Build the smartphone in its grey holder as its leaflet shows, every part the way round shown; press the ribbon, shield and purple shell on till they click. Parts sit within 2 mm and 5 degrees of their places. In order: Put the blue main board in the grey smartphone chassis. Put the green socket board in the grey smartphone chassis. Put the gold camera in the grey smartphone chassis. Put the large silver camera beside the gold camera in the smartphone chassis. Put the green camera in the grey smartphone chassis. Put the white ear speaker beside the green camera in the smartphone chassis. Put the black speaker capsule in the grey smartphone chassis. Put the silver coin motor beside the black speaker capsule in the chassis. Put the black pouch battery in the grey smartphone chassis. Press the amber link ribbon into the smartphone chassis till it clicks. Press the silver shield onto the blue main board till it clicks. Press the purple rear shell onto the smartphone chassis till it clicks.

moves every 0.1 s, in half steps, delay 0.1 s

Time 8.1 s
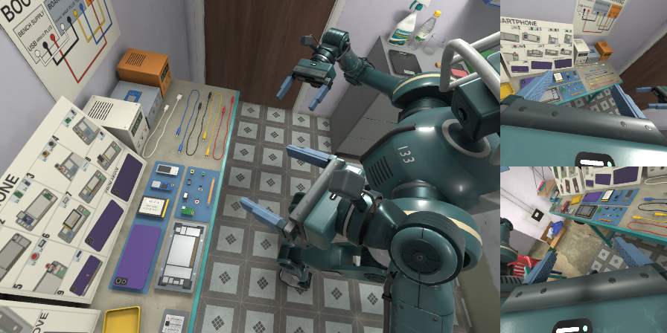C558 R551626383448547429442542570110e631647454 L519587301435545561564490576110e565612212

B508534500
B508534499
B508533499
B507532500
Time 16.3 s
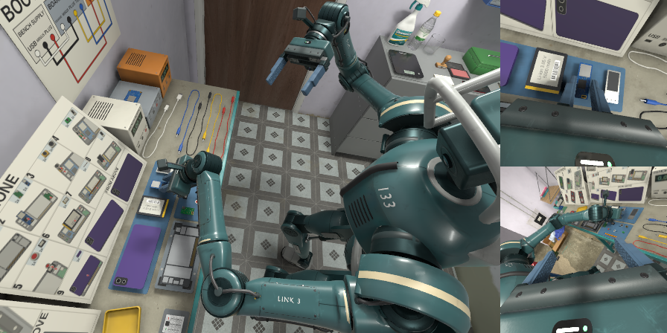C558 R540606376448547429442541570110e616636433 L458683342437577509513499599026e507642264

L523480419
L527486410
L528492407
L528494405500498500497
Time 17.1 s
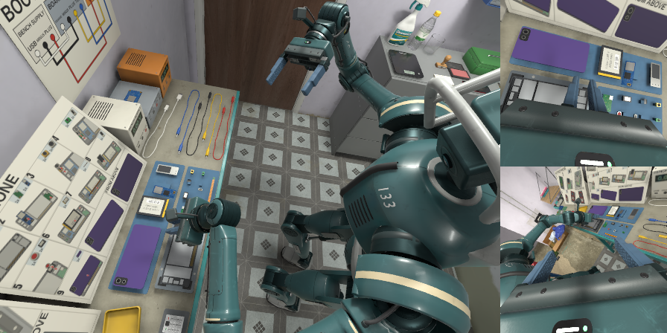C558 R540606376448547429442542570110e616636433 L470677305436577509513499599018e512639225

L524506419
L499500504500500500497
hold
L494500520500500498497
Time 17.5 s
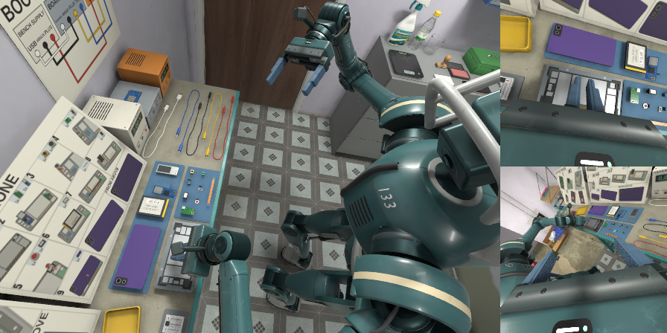C558 R540606376448547429442541570110e616636433 L473677293436576510514498599012e518636213

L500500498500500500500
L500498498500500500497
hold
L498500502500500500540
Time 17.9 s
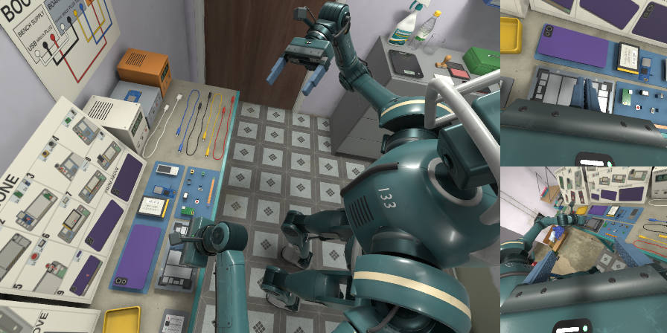C558 R540606376448547429442541570110e616636433 L473677295437577510514499599000e516637216

L499498504500508502540
L498496511500520502540
L494494518503530503540
L492494527503536503540
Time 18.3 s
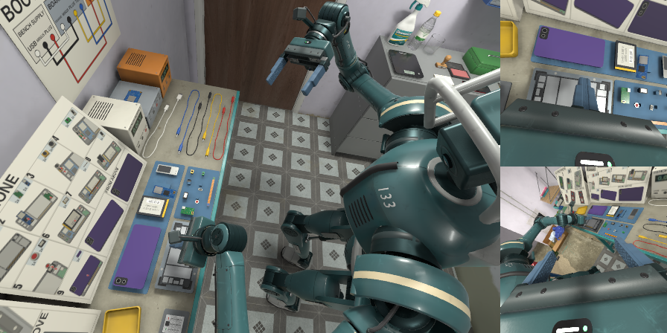C558 R540606376448547429442541570110e616636433 L472677296437576513518499598000e517636214

L491496533503536503540
L488496538503536503540
L489498540503538503540
L489500540503538503540
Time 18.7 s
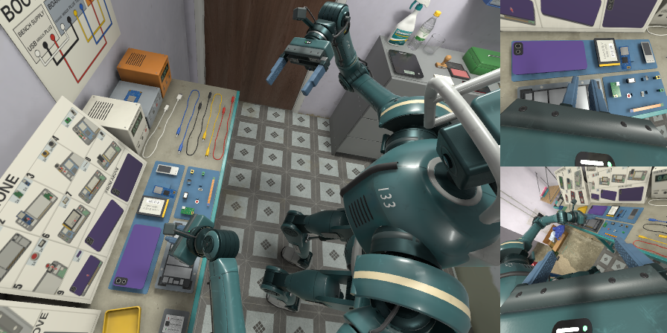C558 R540606376448547429442541570110e616636433 L471676302440574531543498590020e518635212

L489500540502536502540
L489500542502536502535e490492510
L487500542503538503500e487490515
L487500542503538503500
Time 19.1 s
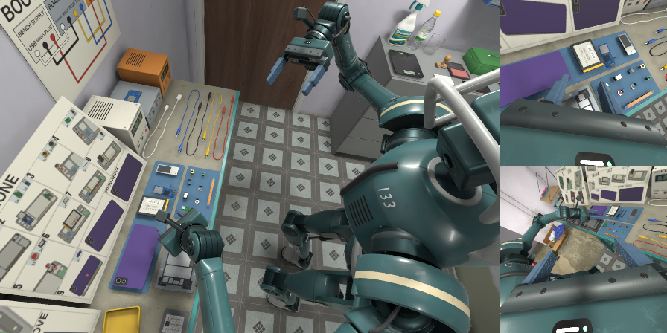C558 R540606376448547429442541570110e616636433 L468676313452573549570498572061e516634214

L487500542503538503500
L487500542503536503500
L489504542503536503500
L489504540503538503500
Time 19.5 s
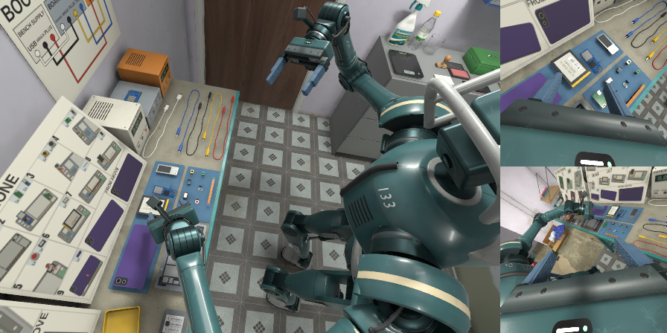C558 R540606376448547429442541570110e616636433 L464676322467570563587498549078e513633219

L489504540503538503500
L489504540503538503500
L490506537501538504500
L490506537501536504500
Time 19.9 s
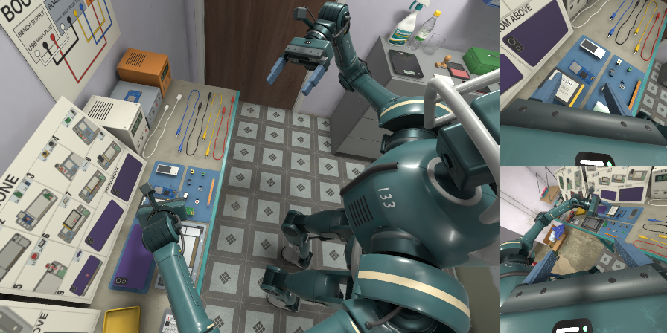C558 R540606376448547429442541570110e616636433 L462677330482569571597499525078e509635228

L491510533503536503500
L492510528503536503500
L495510524503532503500
L498508517503526503500
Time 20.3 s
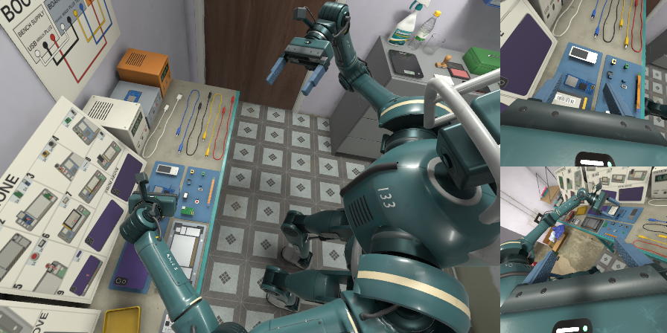C558 R540606376448547429442541570110e615636433 L460679338504567574600501493078e507639242

L498510509501518504500
L498510502500510502500
L500508500
hold
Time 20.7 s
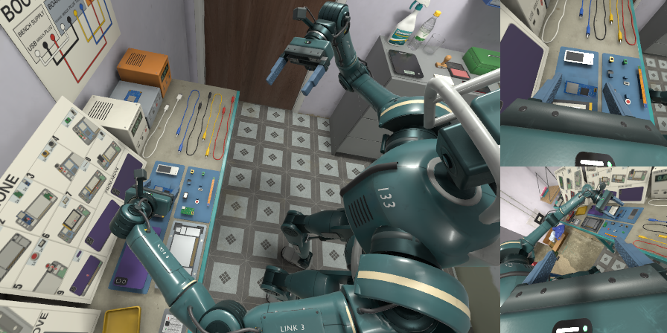C558 R540606376448547429442541570110e616636433 L459681341514566574598504479078e506640249

hold
hold
hold
L500512500500502500500
L500522502500502498500
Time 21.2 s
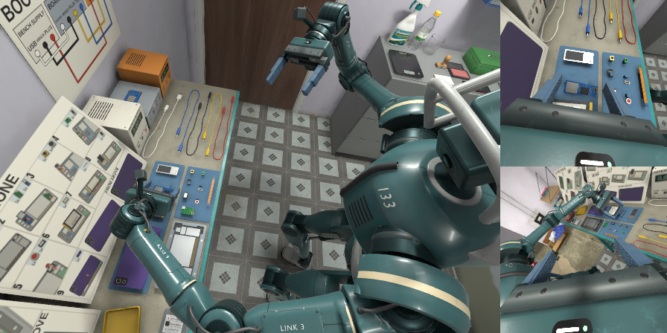C558 R540606376448547429442541570110e616636433 L459681341514566574598503479078e506640249

L500524502
L500520500
L500512500
hold
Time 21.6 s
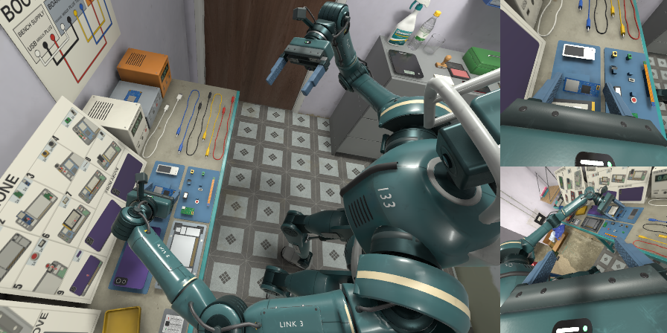C558 R540606376448547429442541570110e616636433 L459686341515566573597503478078e507642251

hold
L500500500500500500497
hold
L500500500500500500497
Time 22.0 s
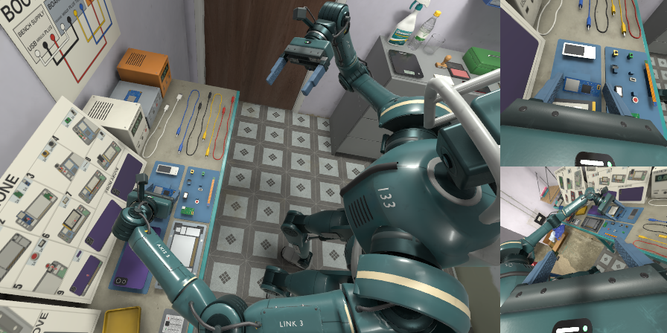C558 R540606376448547429442541570110e616636433 L459687341515566573597503478075e507642251

hold
L500500500500500500497
hold
L500500500500500500497
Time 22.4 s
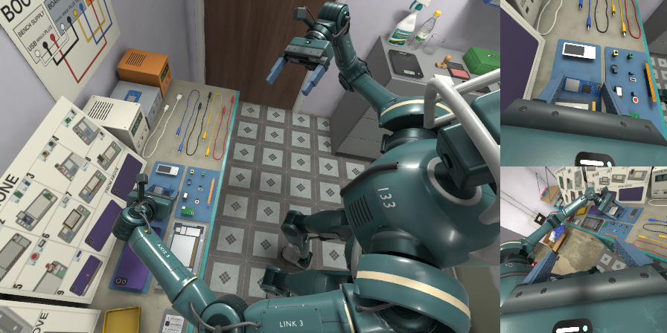C558 R540606376448547429442541570110e616636433 L459687341515566573597503478070e507642251

hold
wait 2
L500498500
L501484496
L503470487496498501500
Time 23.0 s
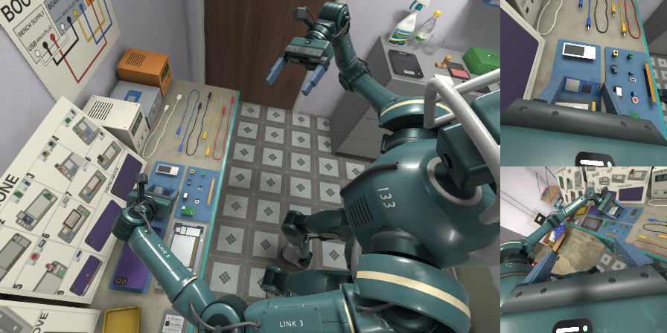C558 R540606376448547429442541570110e616636433 L459686341515566573597503478069e507642251

L511466460492498500500
L519468432490498500500
L525476410488496501500
L529484403488496501500
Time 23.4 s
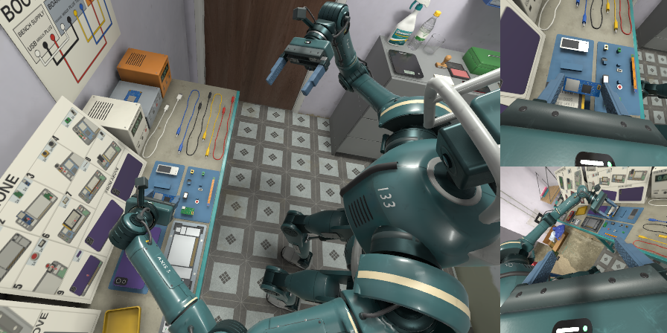C558 R540606376448547429442541570110e616636433 L462679330513571569598502480069e507638241

L530492399488496501500
L530496397488498501500
L530500397488498501500
L531502401487498499500
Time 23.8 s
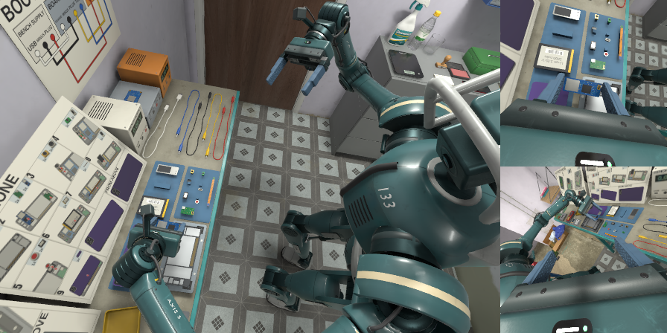C558 R540606376448547429442541570110e616636433 L469677308510577563598502483069e513634220

L529506409487496499500
L524508417488496501500
L519512430490498500500
L515514447492500500500
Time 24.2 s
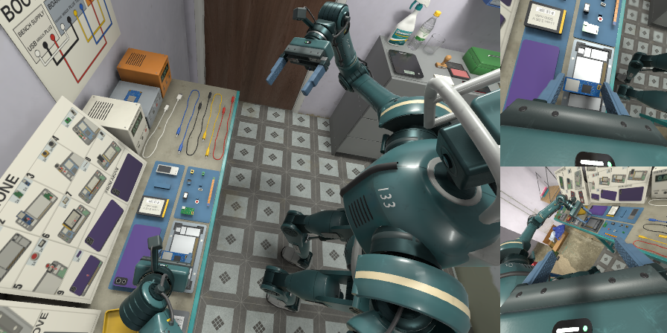C558 R540606376448547429442542570110e616636433 L475678290508582557599501486069e522629205

L511518467494500499500
L505520485496498499500
L501514494
L500504500498500500500
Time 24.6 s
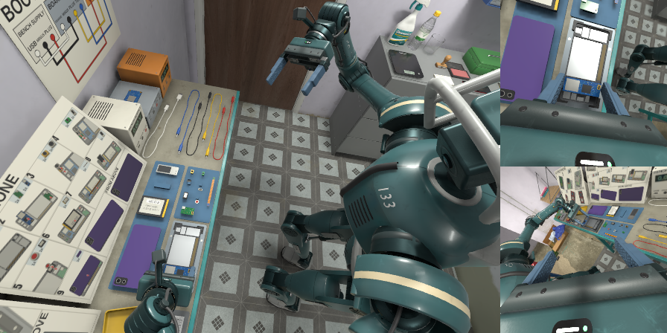C558 R540606376448547429442541570110e616636433 L477682282507585552599500487069e526627201

L500500500
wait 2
L500502502
L501504504498500500500
L501504504
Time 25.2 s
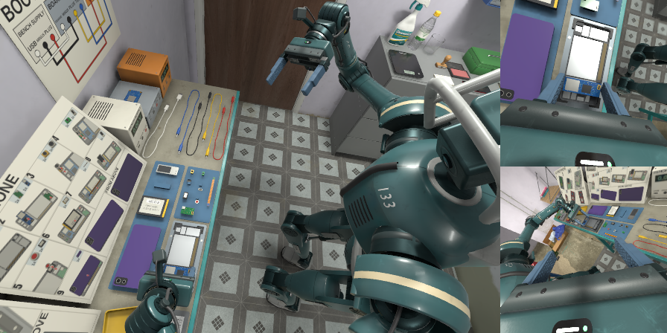C558 R540606376448547429442541570110e615636433 L477683282507585552599500487069e526627201

L498504502
hold
L500500500500500500509
hold
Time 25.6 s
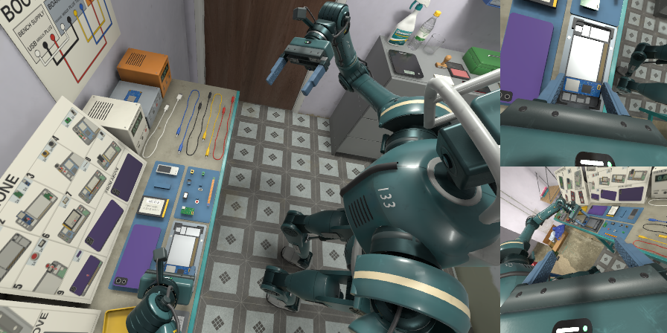C558 R540606376448547429442541570110e616636433 L477684282507586551599500487069e525628201

hold
hold
hold
hold
L499484504
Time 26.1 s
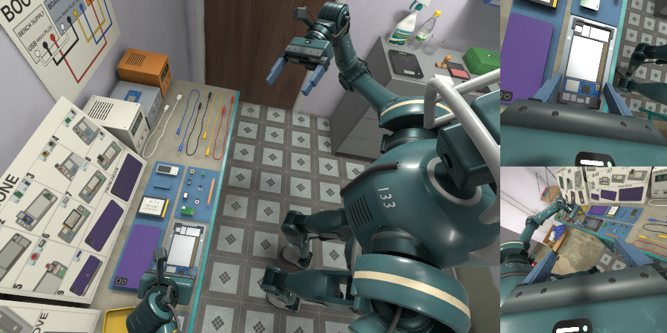C558 R540606376448547429442541570110e616636433 L477684282507586551599500487078e525628201

L499470515502500500460
L499468541504500499460e483494516
L499474568506500499460
L497482587506500501460
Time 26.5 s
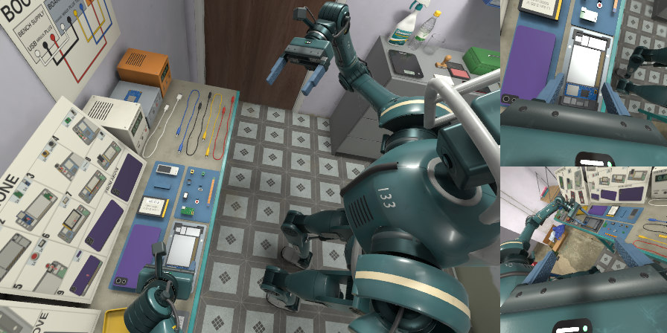C558 R540606376448547429442541570110e615636433 L477679287507585552599500487067e523627203

L499490593506500499460
L497496595506500499500
L497500593506500501500
L499506584506500501500
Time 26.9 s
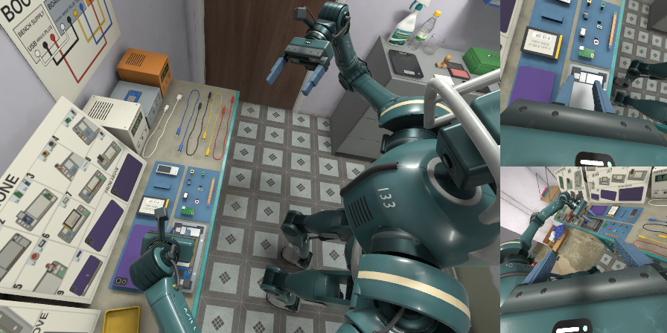C558 R540606376448547429442541570110e615636433 L476676307508582556599500486031e515630215

L500508572506500499500
L499510560504500499500
L499514548504498501500
L499516531
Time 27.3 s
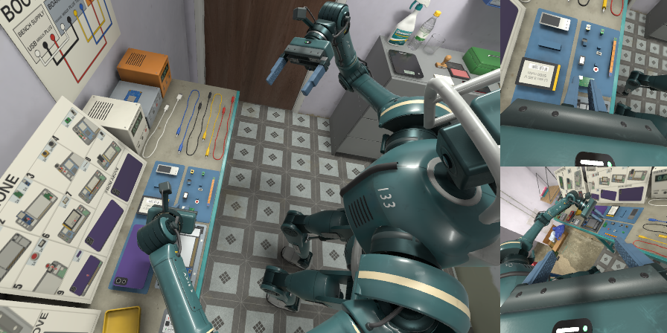C558 R540606376448547429442541570110e615636433 L476678323509580559599499486018e510634227

L499518515502500500500
L499512504
hold
hold
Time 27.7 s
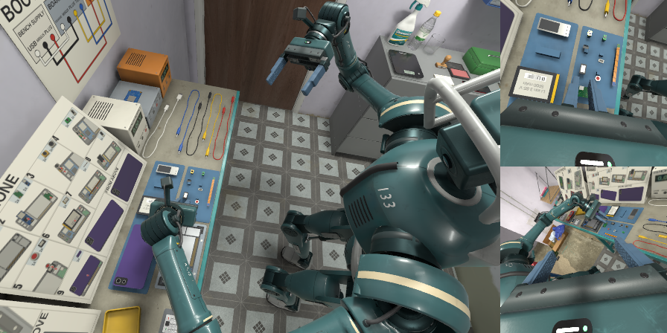C558 R540606376448547429442541570110e615636433 L475681328508579561599500487018e509636230

hold
hold
L502510500
L502520498
L500522498
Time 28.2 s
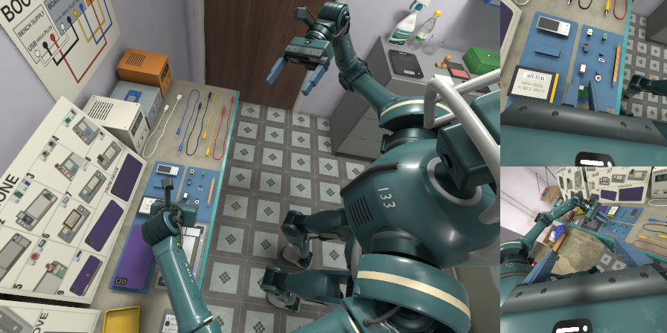C558 R540606376448547429442541570110e615636433 L476682328508579561599500487018e509637230

L500516500
L500510500
hold
hold
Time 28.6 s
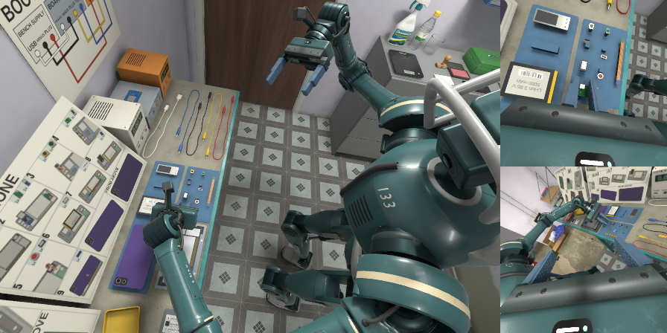C558 R540606376448547429442541570110e615636433 L476685327508579561599500487018e510638230

L500500500500500500497
L500500500500500500508
hold
L500500500500500500497
hold
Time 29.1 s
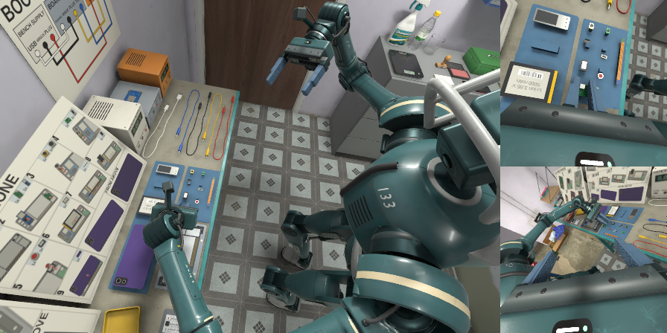C558 R540606376448547429442541570110e615636433 L476685327508579561599500487016e510638230

L500498500500500500497
hold
L500500500500500500497
hold
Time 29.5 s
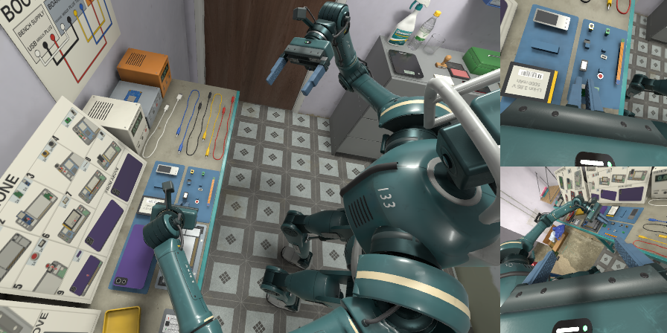C558 R540606376448547429442541570110e615636433 L476685327508579561599500487009e510638230

hold
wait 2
L500496500
L501482496
L505468485
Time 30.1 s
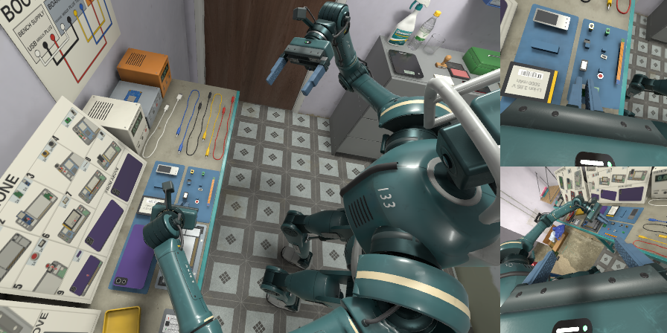C558 R540606376448547429442541570110e615636433 L476685327508579561599500487008e510638230

L513468460
L521474440
L520488436
L519504447
